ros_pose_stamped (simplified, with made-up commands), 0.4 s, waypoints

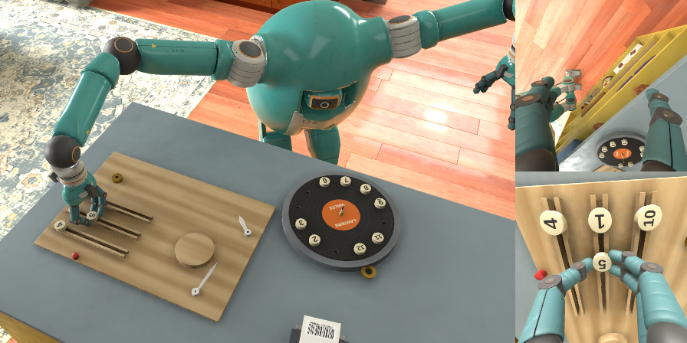R 353 -699 33, 0 0 -100, -80 61 0, 20, tips 0 -19 146, 12 18 148, -12 18 147. L 370 382 186, 0 0 -100, 100 -2 0, 126, tips 0 75 145, 12 -74 147, -12 -74 146. Base. Camera 1119 -456 986, -64 16 -75, 24 97 0
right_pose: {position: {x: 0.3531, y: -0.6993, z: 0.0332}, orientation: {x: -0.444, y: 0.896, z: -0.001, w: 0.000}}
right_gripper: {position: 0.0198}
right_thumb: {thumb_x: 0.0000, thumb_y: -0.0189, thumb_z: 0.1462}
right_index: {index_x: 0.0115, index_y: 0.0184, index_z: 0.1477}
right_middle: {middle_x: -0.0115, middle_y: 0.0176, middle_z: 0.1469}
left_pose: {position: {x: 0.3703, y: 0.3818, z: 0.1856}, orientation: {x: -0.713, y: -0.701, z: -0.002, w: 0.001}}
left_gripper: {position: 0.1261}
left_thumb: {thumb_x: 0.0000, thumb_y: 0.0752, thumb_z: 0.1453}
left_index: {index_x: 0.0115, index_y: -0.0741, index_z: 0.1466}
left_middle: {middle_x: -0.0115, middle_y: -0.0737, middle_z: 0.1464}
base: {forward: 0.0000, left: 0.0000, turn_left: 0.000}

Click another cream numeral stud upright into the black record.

right_pose: {position: {x: 0.3533, y: -0.6988, z: 0.0535}, orientation: {x: -0.444, y: 0.896, z: -0.001, w: 0.000}}
right_gripper: {position: 0.0031}
right_thumb: {thumb_x: 0.0000, thumb_y: -0.0098, thumb_z: 0.1419}
right_index: {index_x: 0.0115, index_y: 0.0112, index_z: 0.1451}
right_middle: {middle_x: -0.0115, middle_y: 0.0132, middle_z: 0.1453}
left_pose: {position: {x: 0.3703, y: 0.3817, z: 0.1856}, orientation: {x: -0.713, y: -0.701, z: -0.002, w: 0.001}}
left_index: {index_x: 0.0115, index_y: -0.0733, index_z: 0.1462}
left_middle: {middle_x: -0.0115, middle_y: -0.0737, middle_z: 0.1463}
base: {forward: -0.0001, left: 0.0000, turn_left: 0.000}
